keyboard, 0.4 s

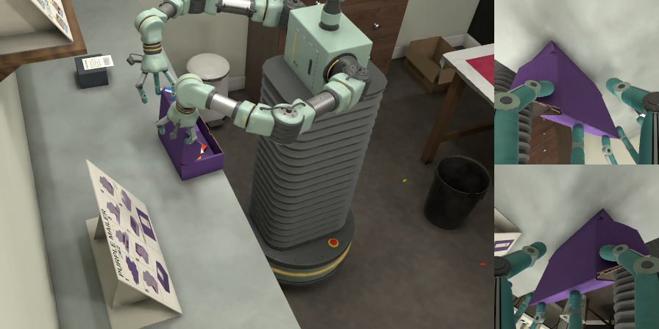R -231 1192 1468, 10 94 -32, 78 12 62, 82, tips 0 -52 147, 37 21 147, -46 24 146. L -148 1192 1298, -19 93 31, -96 -10 -28, 78, tips 0 51 147, 36 -21 147, -43 -22 147. Base. Camera 2269, 4 72 70, 100 -6 0

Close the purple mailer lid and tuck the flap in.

R> d8 f6 w4 i2 e7 l2 x14 thumb 0 4 -1 index -4 -2 -1 middle 0 1 -1 L> d6 f6 w4 k1 q5 l2 x16 thumb 0 -4 -1 index -8 5 -2 middle 2 1 -2
